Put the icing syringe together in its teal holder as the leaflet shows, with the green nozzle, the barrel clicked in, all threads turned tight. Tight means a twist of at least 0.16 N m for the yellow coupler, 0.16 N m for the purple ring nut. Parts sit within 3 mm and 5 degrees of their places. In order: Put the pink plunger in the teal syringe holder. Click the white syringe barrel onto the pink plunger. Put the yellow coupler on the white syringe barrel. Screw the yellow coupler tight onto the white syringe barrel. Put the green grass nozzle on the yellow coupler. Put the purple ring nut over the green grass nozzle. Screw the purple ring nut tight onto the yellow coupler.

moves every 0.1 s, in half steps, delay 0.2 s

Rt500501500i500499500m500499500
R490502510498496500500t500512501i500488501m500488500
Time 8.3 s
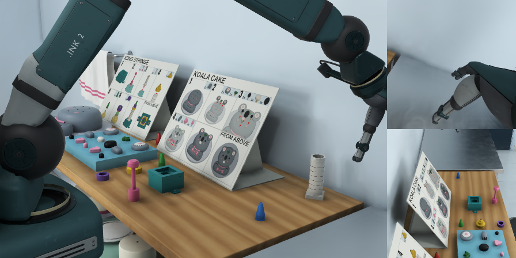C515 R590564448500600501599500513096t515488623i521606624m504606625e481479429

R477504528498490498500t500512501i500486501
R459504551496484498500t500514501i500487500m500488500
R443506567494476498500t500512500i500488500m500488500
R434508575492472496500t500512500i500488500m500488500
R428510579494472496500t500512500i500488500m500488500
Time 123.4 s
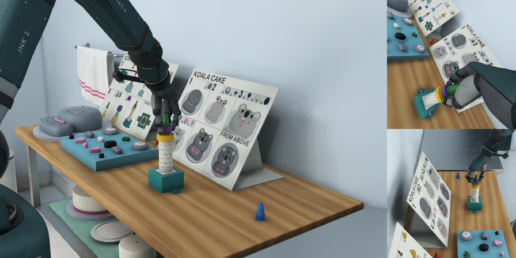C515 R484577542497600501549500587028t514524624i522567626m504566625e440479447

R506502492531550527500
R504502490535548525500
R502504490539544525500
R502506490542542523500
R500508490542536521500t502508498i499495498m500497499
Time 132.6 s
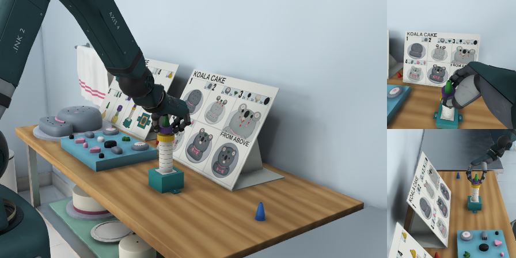C515 R485577541478578559593499536032t514521625i522567626m505569625e440477443

R490494510457426457500t501501500
R490496508467422453500
R488498504475422448500
R488500502483422446500t501501500
R488502498491426442500
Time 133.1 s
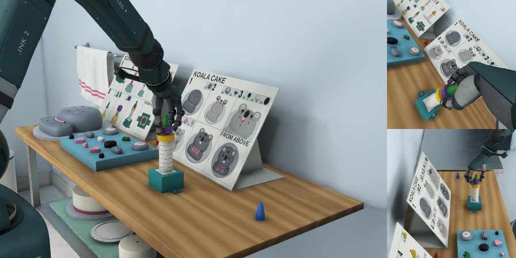C515 R484577542499600501548499588039t514519625i522574626m504574625e440479447

R488504496497430438500
R488506492507434432500
R488506492513444432500t500506500i500494500m500495500
R492504494509468456500t500501500
R498502498504488484500i500494500m500495500
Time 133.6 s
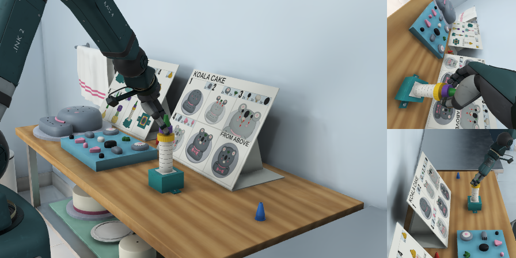C515 R483577542547588507487499599039t515520625i522574626m504574625e436477445

Ri500494500m500495500
Ri500499500m500495500
Rm500498500
Rt500506499i499496499m500500499
Rt501510498i499493498m500499499
R502500500500502504500m500498499
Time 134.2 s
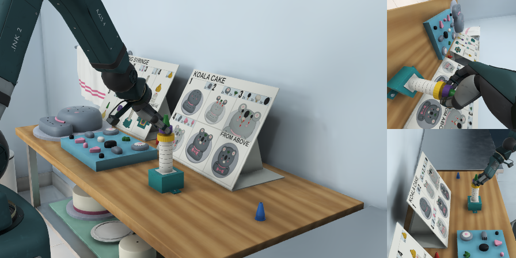C515 R483578542565572523467500594032t515520625i522567626m504566626e435476444

R504498502494514522500i500493498m500497499
R506496506489530540500
R508496506489538548500
R508496504493544548500t502509499
R508496504497546546500
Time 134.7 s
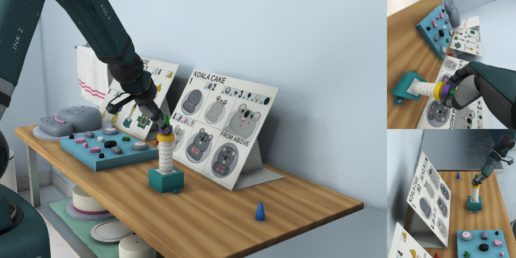C515 R483578542552585510481500598029t514522624i521566625m504566625e436477445

R508496502501548542500
R508498502505550540500t503510498
R508498500509552538500i499493498
R508498498513552536500t503510498i499492498
R508498498517552534500
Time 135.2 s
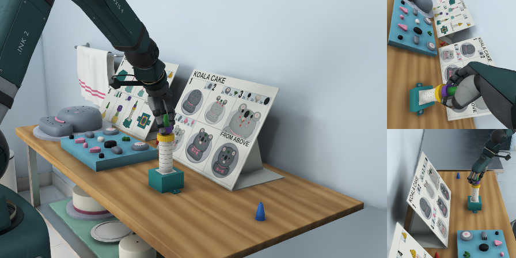C515 R484578542514599496526500597029t514522624i522566625m504566625e439479448

R508498496519552532500
R506500494523552532500t503510498
R506500494527552529500t503511498i500491498
R506500492531550527500
R504502490535548525500
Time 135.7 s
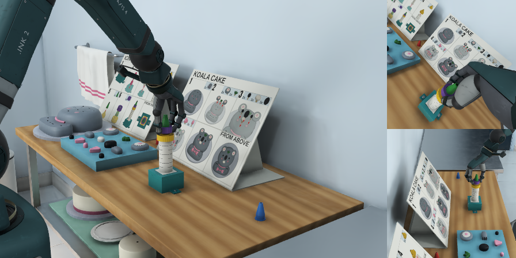C515 R484578542485598514569500573029t514523624i521566626m504566625e440479446

R502504490539544525500
R500506490542542523500
R500508490542536521500t503509499i499494499
R500508494526520513500t501503500i500498500m500498500
R498506500502502504500t500499500i500501500m500501500
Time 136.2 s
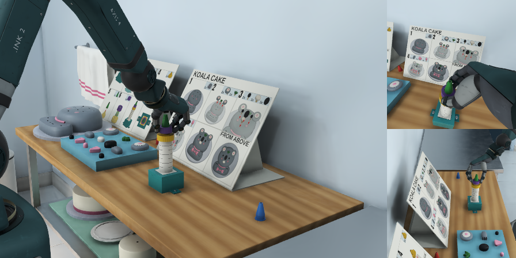C515 R485577541478580556592499538030t513522624i522566626m505568625e439477443

R498502508468478487500t500497500i500503500m500503500
R496498512443452473500t500496499i500505499m499505500
R496496514439438463500m500503500
R494494512447430461500t501500500i500505500m500502500
R492494510457426457500t502502500m500501500
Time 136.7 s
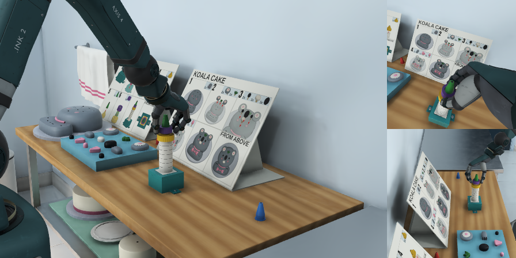C515 R485578542479591535584499554038t513518624i522570626m505572625e440477443

R490496508467422453500
R488500504475422448500t501502500
R486500502483422446500
R486502498491426442500
R488504496497430438500
